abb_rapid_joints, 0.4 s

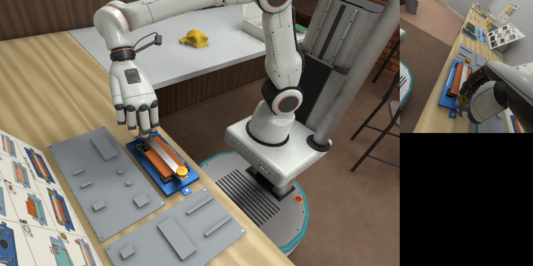R joints 31 17 94 4 102 -148, 528 -135 70, -1 2 -100, 21 98 1, 24, tips 21 41 177, 34 86 178, 9 85 179, -14 57 94, -30 56 85. Torso joints 323. Base. Camera 837 395 616, -53 -52 -67, -77 63 12
MoveAbsJ [30.6,17.0,94.1,3.7,102.2,-148.4], vmax, fine, tool0;
g_MoveTo 23.8;
Set_thumb [20.9,40.5,177.0];
Set_index [34.2,86.4,178.0];
Set_middle [9.0,84.8,178.5];
Set_ring [-13.8,57.0,93.6];
Set_little [-30.5,55.9,84.6];
Set_torso [323.3];
Set_base [0.0,0.0,0.0];

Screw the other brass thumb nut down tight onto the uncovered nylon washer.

MoveAbsJ [32.2,0.7,114.0,23.9,66.4,-105.7], vmax, fine, tool0;
g_MoveTo 5.7;
Set_thumb [23.2,62.3,171.0];
Set_index [32.1,74.2,174.6];
Set_middle [8.7,76.1,174.1];
Set_ring [-13.7,56.9,87.5];
Set_little [-29.0,57.0,78.7];
Set_base [-0.2,-0.1,0.0];
